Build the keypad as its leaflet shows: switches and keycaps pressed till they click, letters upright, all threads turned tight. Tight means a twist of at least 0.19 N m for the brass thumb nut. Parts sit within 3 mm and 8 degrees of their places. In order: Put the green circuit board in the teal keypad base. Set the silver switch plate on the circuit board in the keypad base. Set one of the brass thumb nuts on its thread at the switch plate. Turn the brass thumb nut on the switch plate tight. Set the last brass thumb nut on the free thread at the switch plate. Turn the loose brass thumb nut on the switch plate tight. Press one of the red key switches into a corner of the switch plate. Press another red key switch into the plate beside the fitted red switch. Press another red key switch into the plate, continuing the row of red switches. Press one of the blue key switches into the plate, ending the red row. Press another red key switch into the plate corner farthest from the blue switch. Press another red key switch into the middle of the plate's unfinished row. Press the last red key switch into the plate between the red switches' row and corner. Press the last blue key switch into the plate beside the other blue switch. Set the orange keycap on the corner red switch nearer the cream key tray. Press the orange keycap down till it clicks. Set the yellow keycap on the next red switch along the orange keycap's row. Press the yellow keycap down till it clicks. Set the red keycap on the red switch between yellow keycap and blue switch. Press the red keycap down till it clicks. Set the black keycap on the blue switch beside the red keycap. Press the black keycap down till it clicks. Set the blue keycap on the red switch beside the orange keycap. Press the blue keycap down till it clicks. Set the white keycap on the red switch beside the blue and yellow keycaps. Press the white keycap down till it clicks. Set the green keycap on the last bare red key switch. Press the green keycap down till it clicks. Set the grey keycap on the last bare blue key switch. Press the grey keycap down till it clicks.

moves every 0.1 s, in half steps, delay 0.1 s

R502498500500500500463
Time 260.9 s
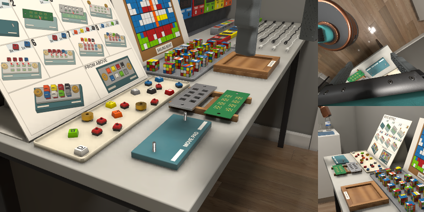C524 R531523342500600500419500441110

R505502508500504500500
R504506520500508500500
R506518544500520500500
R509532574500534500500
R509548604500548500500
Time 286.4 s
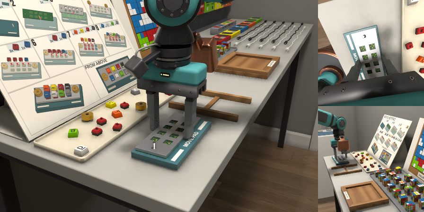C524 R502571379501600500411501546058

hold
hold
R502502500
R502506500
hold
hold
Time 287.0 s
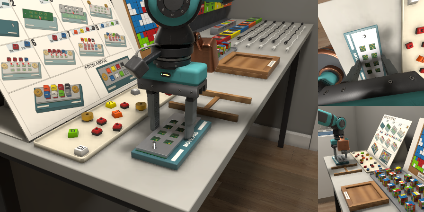C524 R502571379501600500411501546058

hold
R502498500
R502494500
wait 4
R502500498
R502506498
hold
hold
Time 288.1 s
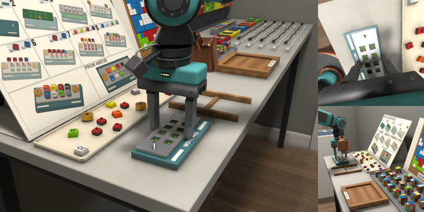C524 R502571379501600500411501546058

hold
R502504500500500500522
hold
hold
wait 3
R504494500500500502488
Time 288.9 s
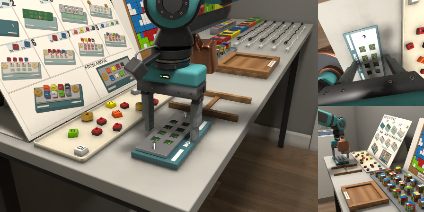C524 R502572379501600500411501546080

R504490500
hold
hold
R502494500
R502496500500500500486
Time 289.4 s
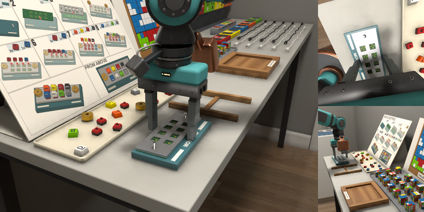C524 R502571379500600500411500546068

hold
hold
hold
R502496500500500500495
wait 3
R502494500
R502492500
R502494500
hold
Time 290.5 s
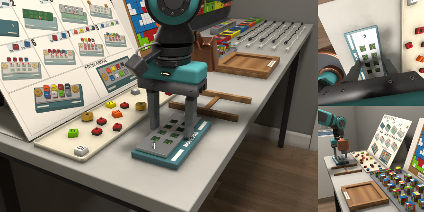C524 R502570379500600500411501546058

R502498500
hold
R502502500
R502506500
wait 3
R504498500
R504492500
hold
R502494500
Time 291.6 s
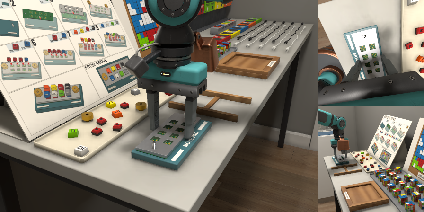C524 R502571379500600500411501546058

hold
R502498500
R502502500
R504506500
hold
hold
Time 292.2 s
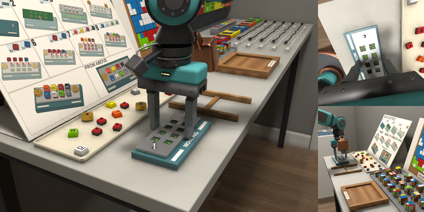C524 R502571379500600500411500546058

hold
R502498498
R502494498
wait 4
R504502500
R504506500
hold
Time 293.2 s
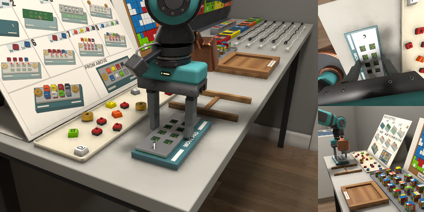C524 R502571379500600500411501546058

R502504500
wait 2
R502498502
R502492502
hold
R502494500
R502496500
hold
R502502500
R502506500
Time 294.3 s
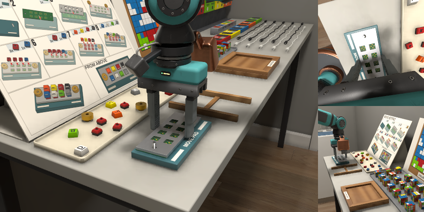C524 R502570379500600500411501546058

hold
hold
hold
R502504500500500500522
hold
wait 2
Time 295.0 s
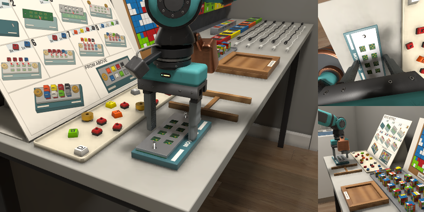C524 R502572379501600500411501546080

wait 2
R504488500
R504478500
R502458500500498500500
R500442502500494500500
R497442510500478500500
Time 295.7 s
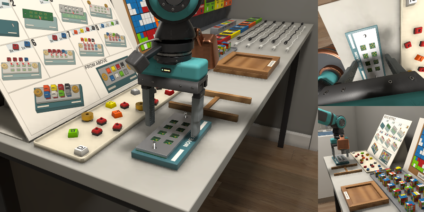C524 R502567379501600500411501545080

R494450519500460502460
R491468529500436502460
R485482535500416502461
R482490542500402500500
R480496546502394500500
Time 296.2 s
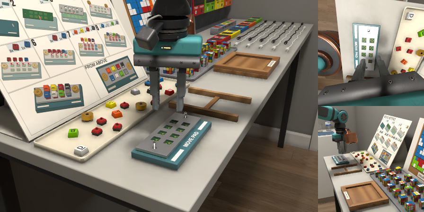C524 R499561385500600500400500503033

R480498546502392500500
R480498546500392502500
R480500548500392502500
R480504548500392502500
R480506548500392502500
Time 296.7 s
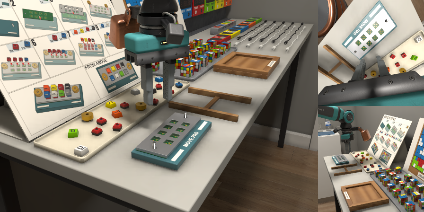C524 R495561394500600500424500435033

R480508548500392500500
R480508546500392500500
R480508546500390500500
R480508548500390502500
R480508546500392502500
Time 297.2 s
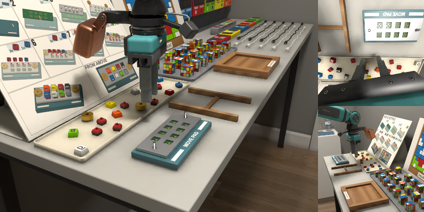C524 R490563403500600500490500401033

R480508546500398502500
R482508542500406500500
R487506533500424500500
R492504523500444500500
R497500512500468500500
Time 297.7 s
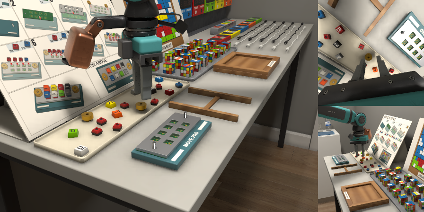C524 R487565411500600500545500411033

hold
hold
hold
hold
R500510502
R500522502
